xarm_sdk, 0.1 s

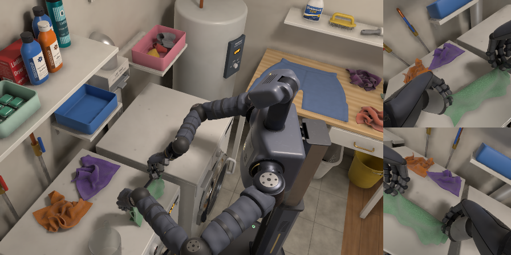R 495 -4 947, 0 22 -98, 95 -31 -7, 3, tips 15 39 124, 20 57 125, 4 57 125, -13 53 122, -28 54 109. L 563 148 948, -17 -16 -97, -88 47 7, 0, tips 17 -41 123, 21 -58 125, 4 -55 124, -13 -53 122, -28 -54 110. Base. Camera 334 937 2224, 1 -70 -71, -100 -8 6
right.set_servo_cartesian([494.8, -4.4, 947.2, -175.8, -12.1, 70.8])
right.set_gripper_position(24)
right.move_thumb(15.0, 39.5, 123.6)
right.move_index(20.5, 57.3, 125.0)
right.move_middle(3.5, 57.1, 124.7)
right.move_ring(-13.0, 52.8, 121.8)
right.move_little(-27.8, 54.5, 109.2)
left.set_servo_cartesian([562.9, 148.0, 948.4, 175.7, -12.5, -117.2])
left.set_gripper_position(4)
left.move_thumb(16.6, -41.2, 122.6)
left.move_index(20.7, -58.0, 124.8)
left.move_middle(4.2, -55.4, 124.4)
left.move_ring(-12.8, -53.0, 122.0)
left.move_little(-27.9, -54.4, 109.6)
base.move(0.0, 0.0, 0.0)

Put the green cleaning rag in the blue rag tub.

right.set_servo_cartesian([510.6, -11.8, 930.2, -170.7, -12.5, 69.7])
right.set_gripper_position(0)
right.move_thumb(16.5, 47.7, 121.0)
right.move_index(20.5, 51.3, 123.0)
right.move_middle(3.7, 54.9, 123.8)
right.move_ring(-13.0, 52.7, 121.9)
right.move_little(-27.7, 54.4, 109.3)
left.set_servo_cartesian([578.8, 141.6, 931.4, 170.7, -12.7, -116.1])
left.set_gripper_position(0)
left.move_thumb(16.4, -46.3, 120.5)
left.move_index(21.1, -53.4, 123.7)
left.move_middle(4.2, -54.5, 124.1)
left.move_little(-27.8, -54.4, 109.6)
